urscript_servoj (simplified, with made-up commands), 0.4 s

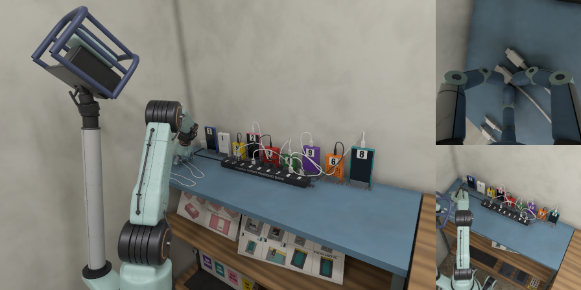R joints -35 19 89 25 38 119, 468 421 10, 13 54 -83, -19 -81 -56, 15, tips 0 -16 133, 13 8 132, -13 8 132. Torso joints 69. Base. Camera -294 -567 527, 69 64 -34, 65 -75 -11
servoj([-0.6068, 0.3316, 1.5550, 0.4432, 0.6718, 2.0715])
rq_move(228)
set_thumb([0.000, -0.016, 0.133])
set_index([0.013, 0.008, 0.132])
set_middle([-0.013, 0.008, 0.132])
set_torso([0.069])
set_base([0.000, 0.000, 0.0000])

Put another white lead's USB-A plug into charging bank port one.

servoj([-0.6054, 0.3352, 1.5621, 0.4504, 0.6619, 2.0625])
set_index([0.013, 0.008, 0.133])
set_middle([-0.014, 0.008, 0.133])
